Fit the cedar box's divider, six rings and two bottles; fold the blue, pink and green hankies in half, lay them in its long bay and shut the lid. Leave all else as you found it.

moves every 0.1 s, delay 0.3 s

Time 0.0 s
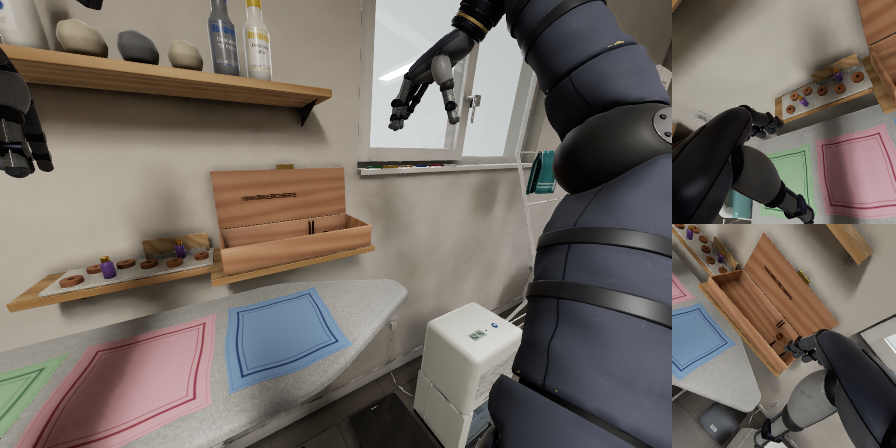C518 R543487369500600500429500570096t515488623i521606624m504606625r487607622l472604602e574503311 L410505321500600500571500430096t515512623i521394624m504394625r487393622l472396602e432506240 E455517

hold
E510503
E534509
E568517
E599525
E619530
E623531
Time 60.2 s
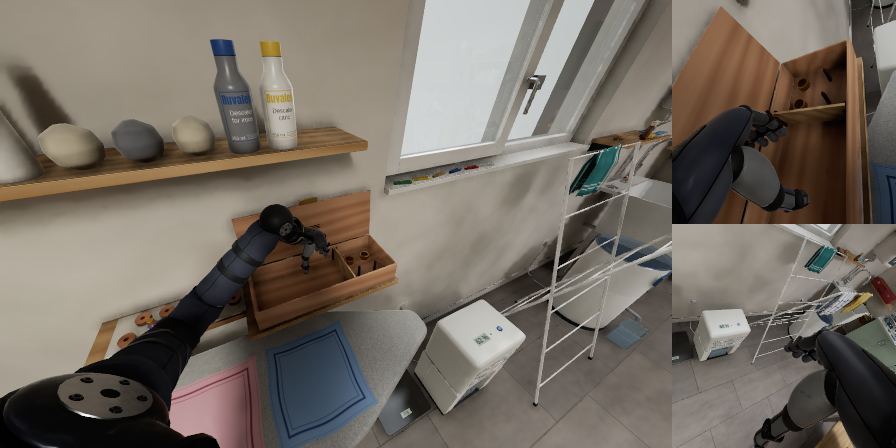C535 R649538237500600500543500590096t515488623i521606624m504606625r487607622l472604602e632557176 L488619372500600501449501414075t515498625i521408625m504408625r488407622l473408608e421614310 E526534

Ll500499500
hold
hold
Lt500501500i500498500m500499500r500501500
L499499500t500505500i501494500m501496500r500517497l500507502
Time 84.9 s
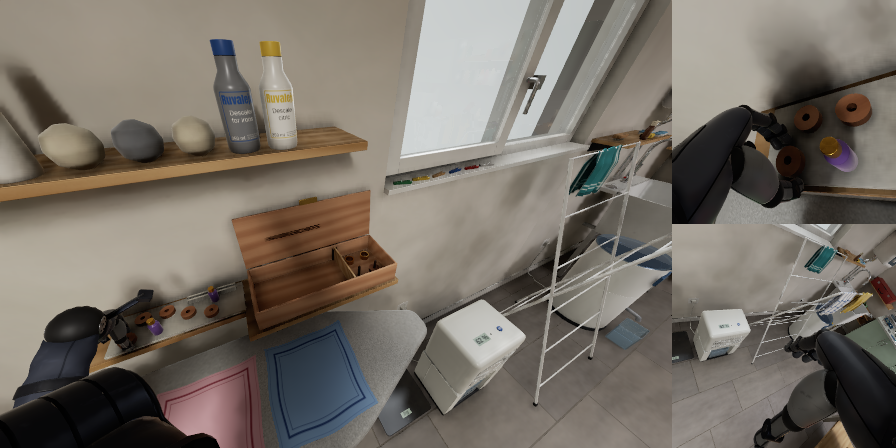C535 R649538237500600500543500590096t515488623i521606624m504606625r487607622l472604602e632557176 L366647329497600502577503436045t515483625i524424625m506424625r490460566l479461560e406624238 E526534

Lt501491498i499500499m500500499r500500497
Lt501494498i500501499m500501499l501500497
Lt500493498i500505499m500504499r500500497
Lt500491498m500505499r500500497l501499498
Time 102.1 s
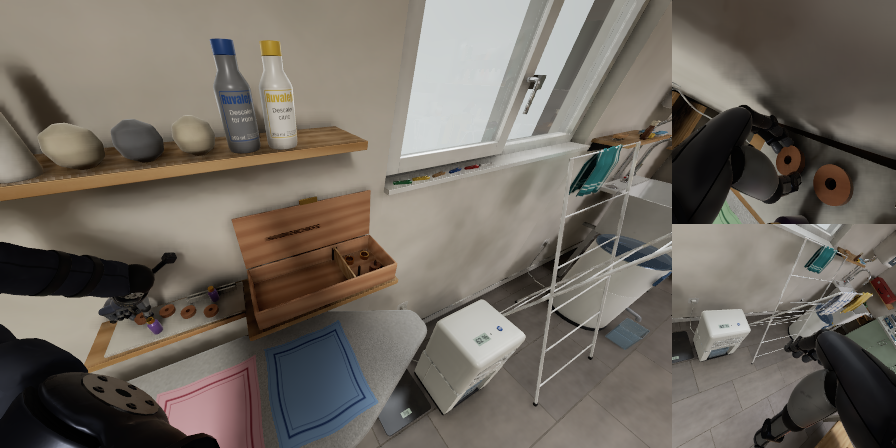C535 R649537237500600500543500590096t515488623i521606624m504606625r487607622l472604602e632557175 L366646345497600500597503475031t515476624i524430625m506430625r491460558l479461553e382538287 E526534

L501480499
L502480498501501501500
L503482497501503502500t500486497r500498499l500499499
L504487495501505504500
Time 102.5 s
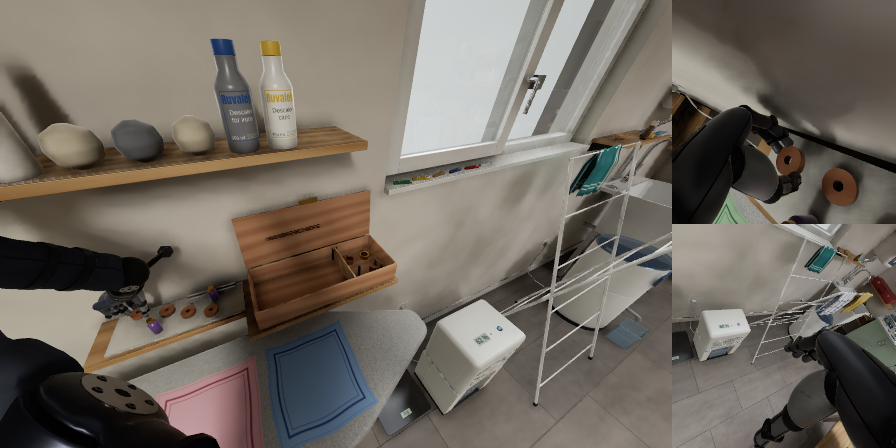C535 R649537237500600500543500590096t515488623i521606624m504606625r487607622l472604602e632557175 L366638345497600501597503475031t515476624i524430625m506430625r490459557l478459551e383532285 E526534

L505491494502506505500
L506493493502507505500
L507492493502507505500
L507492493502506506500e504491498
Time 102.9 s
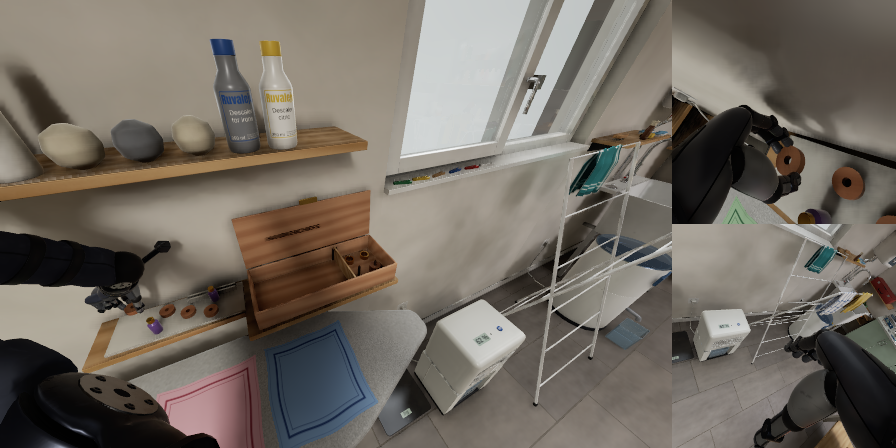C535 R649538237500600500543500590096t515488623i521606624m504606625r487607622l472604602e632557176 L368632343491600503595509469031t515476625i524430625m506430625r490457556l478458550e384526282 E526534

L506492494502506505500
L506493495502506505500
L506494495502506504500
L505495495502505503500
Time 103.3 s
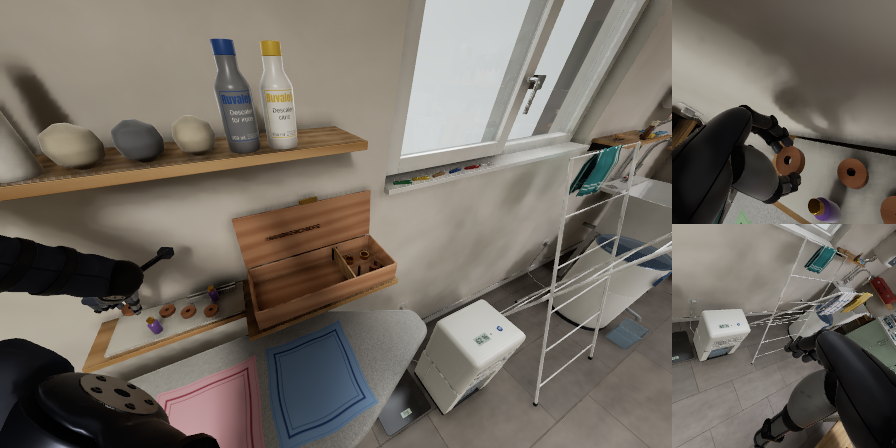C535 R649537237500600500543500590096t515488623i521606624m504606625r487607622l472604602e632557175 L370629340484598508590518460031t514476625i524430625m506430625r490457556l478458550e385522280 E526534

L503496496501504503500
L502497497501503503500
L502498498501502502500
hold
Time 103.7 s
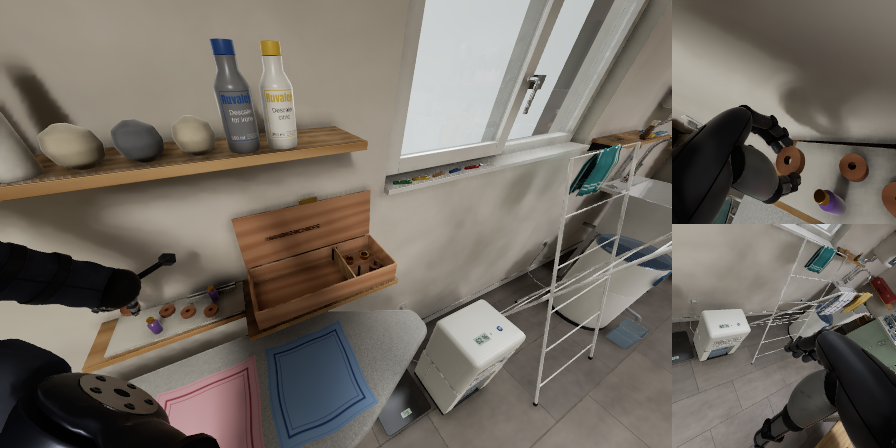C535 R649537237500600500543500590096t515488623i521606624m504606625r487607622l472604602e632557175 L372627338480597511586523455031t514476625i524431625m506430625r490457556l478458550e386521279 E526534

hold
hold
L504499501
L508499502500501500500
L513499503
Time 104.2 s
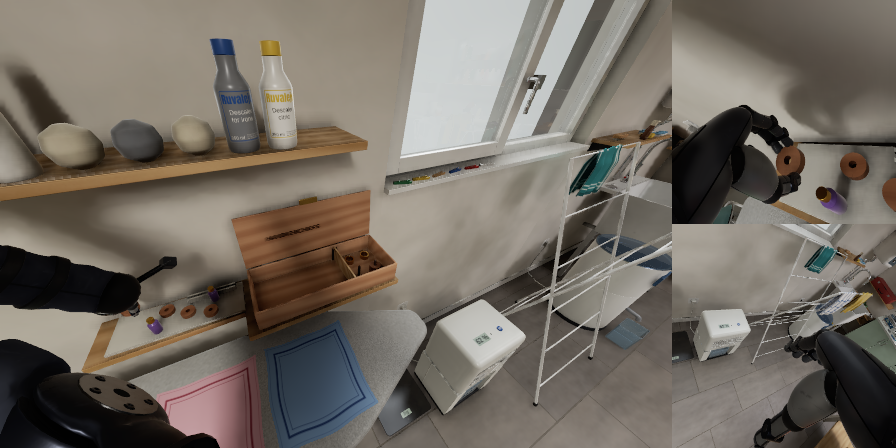C535 R649537237500600500543500590096t515488623i521606624m504606625r487607622l472604602e632557175 L373626338477597513584526453031t514476625i524430625m506430625r490457556l478458550e386520278 E526534

L518499504500502500500
L522498505500502500500
L525498506500502500500
L529498507500503500500
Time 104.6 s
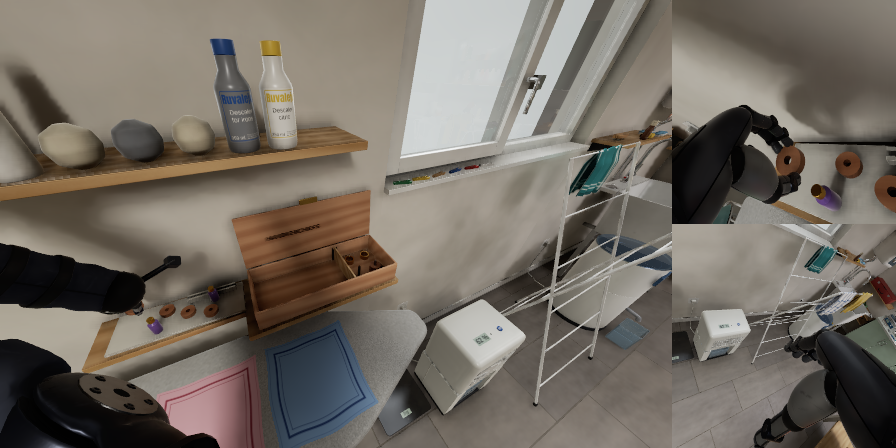C535 R649537237500600500543500590096t515488623i521606624m504606625r487607622l472604602e632557176 L376625339478597513584526452031t514476625i524431625m506430625r490457556l478458550e386521279 E526534

L533498508500503500500
L536497509500503500500
L537498509500504500500
L537498509500505500500
